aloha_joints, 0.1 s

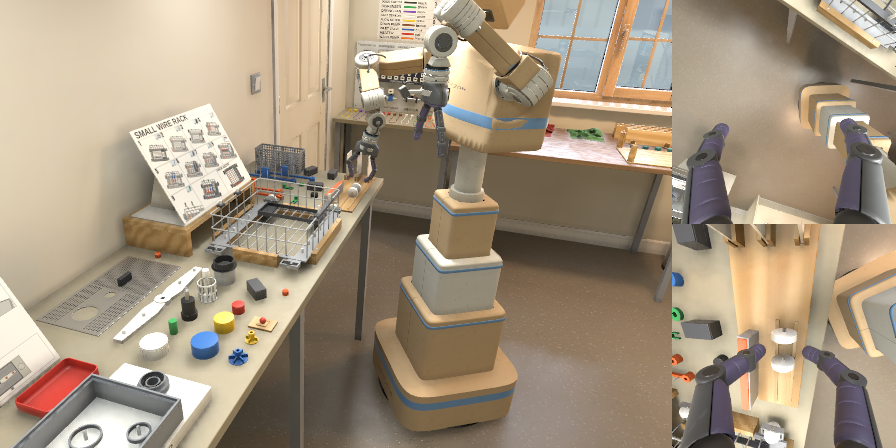R joints 84 21 -116 107 -70 -24 26, 354 -211 79, 18 -10 -98, -85 49 -21, 42, tips 0 -30 146, 0 29 146. L joints 130 -13 103 94 84 38 -79, 370 422 396, 0 0 -100, 0 -100 0, 126, tips 0 75 146, 0 -74 147. Torso joints 646. Base. Camera 863 1503 725, -22 -88 -43, -97 22 3
[2.261, -0.219, 1.806, 1.638, 1.460, 0.661, -1.376, 1.00, 0.000, 0.075, 0.146, 0.000, -0.074, 0.147, 1.468, 0.362, -2.019, 1.866, -1.223, -0.424, 0.462, 0.33, 0.000, -0.030, 0.146, 0.000, 0.029, 0.146, 0.646, 0.000, 0.000, 0.000]

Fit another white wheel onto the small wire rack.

[2.261, -0.219, 1.806, 1.638, 1.460, 0.661, -1.376, 1.00, 0.000, 0.075, 0.146, 0.000, -0.074, 0.147, 1.461, 0.368, -2.021, 1.858, -1.213, -0.426, 0.452, 0.33, 0.000, -0.030, 0.146, 0.000, 0.029, 0.146, 0.646, 0.000, 0.000, 0.000]
